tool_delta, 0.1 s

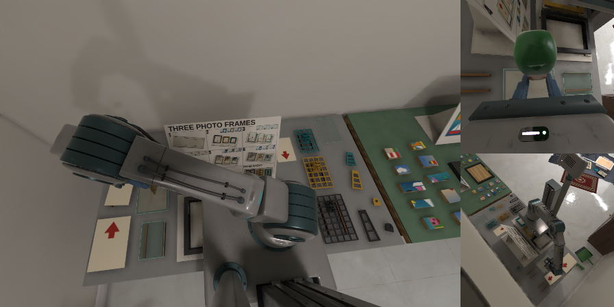R -315 676 241, 58 81 -12, 16 -26 -95, 35. Base. Head -6 62. Camera 796, 0 88 47, 100 0 0

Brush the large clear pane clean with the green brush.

R500482500500500499490 B500500500
